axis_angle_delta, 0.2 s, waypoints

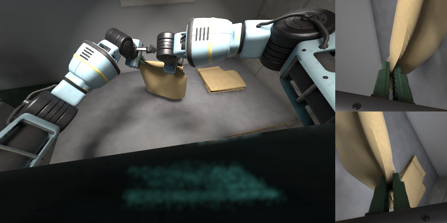R 616 -127 1069, 60 -28 -75, 67 -33 66, 8. L 692 30 1065, 60 -29 -74, -67 33 -67, 7. Base. Head -9 54. Camera 100 -11 1422, 58 -9 -81, -15 -99 0

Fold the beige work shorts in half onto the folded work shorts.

right position: 2.5 -0.9 0.0; rotation: -0.19 -0.42 0.89 7.9; gripper: 0.4
left position: 0.6 -0.3 0.1; rotation: -0.19 -0.42 0.89 7.9; gripper: 0.4
base: 0.0 0.0 0.0
head: 0.1 0.1
